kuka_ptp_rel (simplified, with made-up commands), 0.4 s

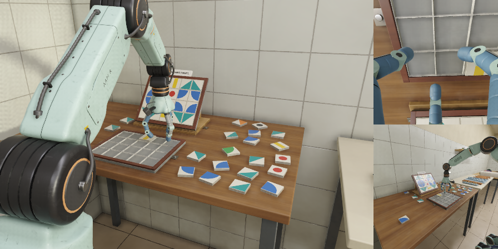R joints -30 38 78 -6 55 -42, 496 291 53, 1 1 -100, 27 96 1, 66, tips 0 -41 147, 36 20 147, -36 20 146. Torso joints 237. Base. Camera -171 -405 471, 70 61 -37, 65 -76 -1

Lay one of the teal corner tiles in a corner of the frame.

PTP_REL {A1 11.23, A2 -5.54, A3 9.55, A4 1.72, A5 -4.43, A6 -7.11}
GRIP(67.1)
